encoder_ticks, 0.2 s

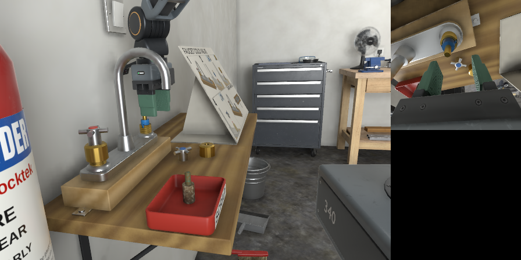R joints 43 44 77 0 59 -25, 466 -375 122, 0 -1 -100, -30 -95 1, 52. Torso joints 540. Base. Camera 307 264 240, 10 -96 -26, -99 -9 -4
2533,2554,2919,2045,2715,1765,52,540,0,0,2048

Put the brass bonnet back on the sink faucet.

2559,2527,3002,2046,2658,1636,52,540,0,0,2048
